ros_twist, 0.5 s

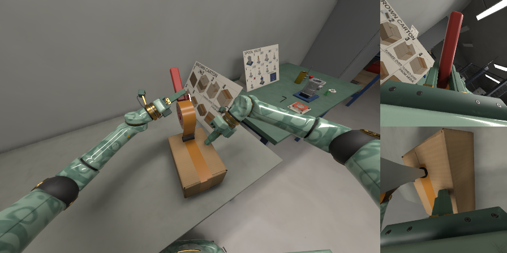R 487 -99 128, -19 62 -76, 23 -72 -65, 0. L 614 6 294, 48 -83 27, -73 -21 66, 22. Base. Head -3 46. Camera 155 -4 570, 70 -4 -72, -5 -100 0

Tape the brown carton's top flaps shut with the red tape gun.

right_twist: {linear: {x: 0.000, y: 0.000, z: 0.000}, angular: {x: 0.00, y: 0.00, z: 0.00}}
right_gripper: {position: 0.000}
left_twist: {linear: {x: 0.091, y: 0.029, z: -0.018}, angular: {x: -0.06, y: 0.16, z: 0.00}}
left_gripper: {position: 0.000}
cmd_vel: {linear: {x: 0.000, y: 0.000}, angular: {z: 0.000}}
head: {pan: 0.00, tilt: 0.00}
